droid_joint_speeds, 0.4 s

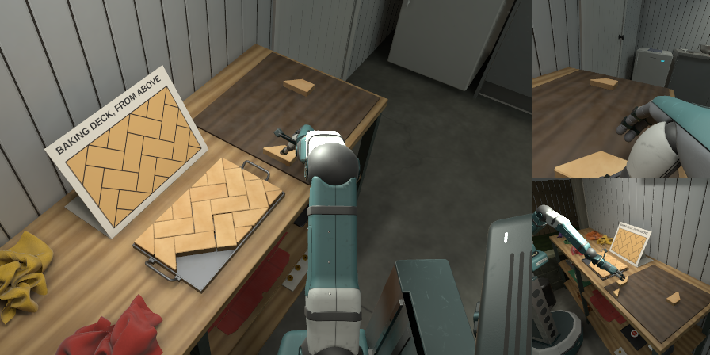R joints 92 47 90 -9 47, 67 -721 79, 42 -39 -82, -61 -79 6, 60, tips 15 10 124, 21 84 125, 4 85 125. Torso joints 639. Base. Camera 209 302 1114, -5 -65 -76, -100 4 3

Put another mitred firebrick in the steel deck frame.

[-0.04, 0.14, -0.12, -0.02, 0.01, 0.38, 0.000, 0.000, 0.000, 0.000, 0.000, 0.000, 0.000, 0.000, 0.000, 0.000, 0.000, 0.000, 0.000]
